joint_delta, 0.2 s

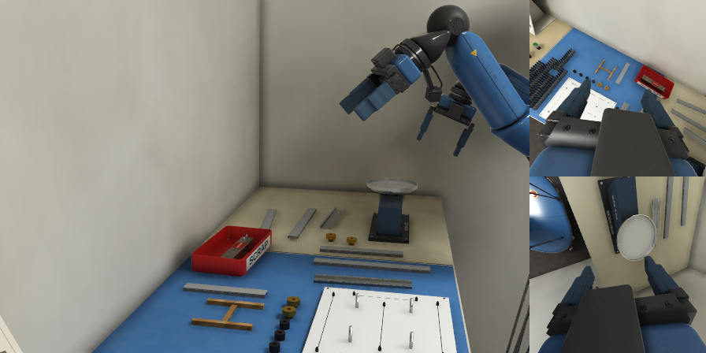R joints -13 -20 141 -1 -99 -82, 358 -156 225, 37 7 -93, 92 7 37, 93. L joints 26 2 140 0 -93 0, 479 409 372, 68 33 -66, 44 -90 0, 94. Torso joints 839. Base. Camera 266 1575 497, 31 -93 -21, -95 -32 0

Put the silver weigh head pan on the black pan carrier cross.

R505483521505516497501 L499501499499500500500 B500500500
